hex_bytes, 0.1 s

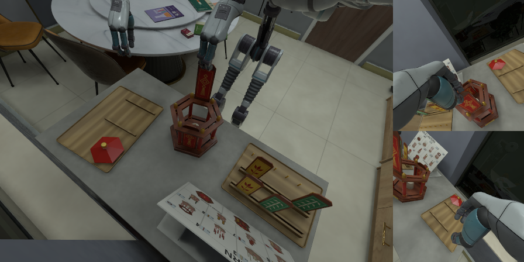R -236 452 664, 0 100 0, -19 0 -98, 38, tips 22 29 153, 34 87 155, 9 88 155. L 71 362 487, -2 100 -7, 36 7 93, 0, tips 22 -47 153, 34 -68 154, 11 -65 153. Base. Camera 704, 8 85 53, 100 -9 0

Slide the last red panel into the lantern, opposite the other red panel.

800800800800800800AEA8008008008008008008008008008037FD7DB800800800FFF800800800800800800800800800800800800
